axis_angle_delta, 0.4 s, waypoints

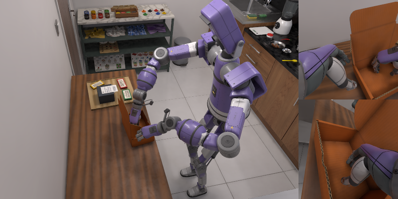R 519 -22 859, -4 -5 -100, 57 82 -6, 42, tips 15 19 125, 21 78 125, 5 75 125, -13 75 121. L 491 139 976, 12 -40 -91, -99 -10 -8, 60, tips 15 -9 125, 22 -84 126, 4 -84 125, -13 -85 121. Base. Camera 668 978 2030, -17 -72 -67, -98 20 2

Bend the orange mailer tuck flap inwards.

right position: -0.3 -0.2 -1.1; rotation: -0.78 0.62 -0.04 1.6; gripper: 4.8; thumb: 0.0 0.0 0.0; index: 0.0 0.7 0.1; middle: -0.1 0.3 0.2; ring: 0.0 0.0 0.0
left position: -1.6 1.7 2.6; rotation: 0.86 0.08 -0.51 5.0; gripper: 6.0; thumb: 0.0 0.0 0.0; index: 0.0 0.0 0.0; middle: 0.0 0.0 0.0; ring: 0.0 0.0 0.0
base: 0.0 0.0 0.0
